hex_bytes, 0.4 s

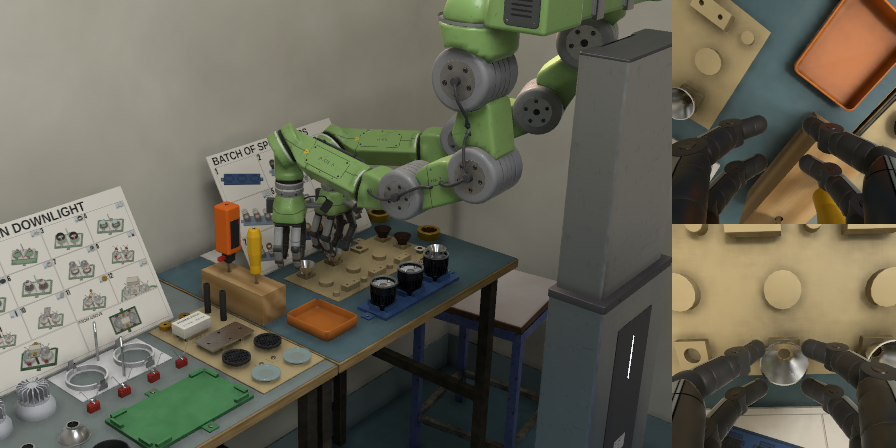R -3 947 2084, 0 100 0, -66 0 -75, 28, tips 19 -22 147, 18 22 147, -18 22 146, -18 -22 147. L -94 881 1880, 0 100 0, -12 0 -99, 27, tips 19 22 147, 18 -22 146, -18 -22 147, -18 21 147. Base. Camera 995, 0 39 92, 100 0 0

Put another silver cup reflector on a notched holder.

800800800800800800EF080087280480079680080078E7F8800862800800800800800800800C77800800800800800800800800800800800800800800800
